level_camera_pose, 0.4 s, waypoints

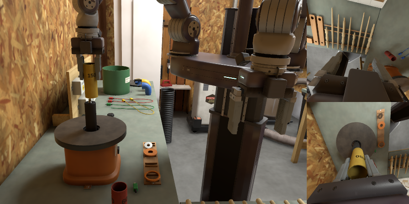R -203 178 764, 1 100 0, 100 -1 7, 42. L 229 207 460, 0 100 -1, -100 0 -5, 94. Base. Camera 541, 1 32 95, 100 -3 0
R449544441501600500600499507042 L557552365500600499400500495094 B500500500

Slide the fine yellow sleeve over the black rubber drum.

R448565442501600500600499507040
